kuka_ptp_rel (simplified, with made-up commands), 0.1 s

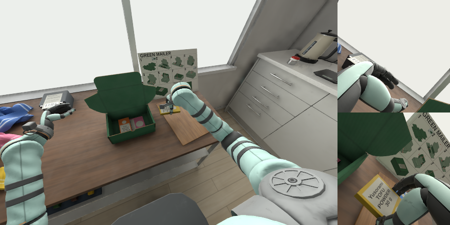R joints 41 36 -18 113 63 -121 85, 546 -218 868, 0 -1 -100, 99 -14 0, 52, tips 13 7 104, 18 72 105, 3 73 105. L joints 26 14 11 102 56 -46 69, 629 223 930, 55 -82 -14, -83 -56 0, 30, tips 13 -18 104, 17 -61 105, 3 -61 105. Torso joints 197. Base. Head -22 39. Camera 168 -32 1314, 59 -29 -75, -36 -93 7

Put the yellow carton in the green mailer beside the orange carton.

R: PTP_REL {A1 0.90, A2 0.14, A3 -0.67, A4 -0.77, A5 2.13, A6 4.14, A7 -7.78}
R: GRIP(37.6)
L: GRIP(30.3)
